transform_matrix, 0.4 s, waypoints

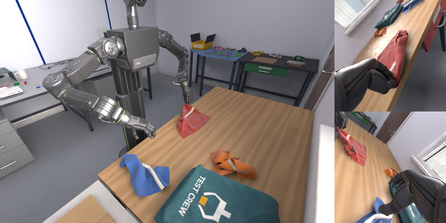R 469 -355 961, 11 12 -99, 67 73 16, 56, tips 12 6 105, 18 74 105, 4 74 105, -11 75 102, -23 73 92. L 317 191 827, 0 0 -100, -89 46 0, 0, tips 14 -37 102, 17 -49 105, 4 -47 104, -10 -45 102, -23 -46 92. Base. Camera 886 -680 1412, -55 63 -54, 76 64 -3
right matrix: -0.736 0.668 0.108 0.469 0.677 0.727 0.118 -0.355 0.001 0.160 -0.987 0.961; gripper: 0.056; thumb: 0.012 0.006 0.105; index: 0.018 0.074 0.105; middle: 0.004 0.074 0.105; ring: -0.011 0.075 0.102; little: -0.023 0.073 0.092
left matrix: -0.458 -0.889 0.003 0.317 -0.889 0.458 0.002 0.191 -0.003 -0.002 -1.000 0.827; gripper: 0.000; thumb: 0.014 -0.037 0.102; index: 0.017 -0.049 0.105; middle: 0.004 -0.047 0.104; ring: -0.010 -0.045 0.102; little: -0.023 -0.046 0.092
base: 0.000 0.000 0.000

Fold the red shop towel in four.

right matrix: -0.640 0.762 0.104 0.469 0.769 0.634 0.087 -0.321 0.001 0.136 -0.991 0.956; gripper: 0.054; index: 0.018 0.072 0.104; middle: 0.004 0.073 0.105; ring: -0.011 0.073 0.102; little: -0.023 0.077 0.090
left matrix: -0.458 -0.889 0.003 0.317 -0.889 0.458 0.002 0.193 -0.003 -0.002 -1.000 0.826; gripper: 0.022; thumb: 0.013 -0.020 0.105; index: 0.017 -0.058 0.105; middle: 0.003 -0.057 0.105; ring: -0.010 -0.058 0.102; little: -0.023 -0.058 0.092
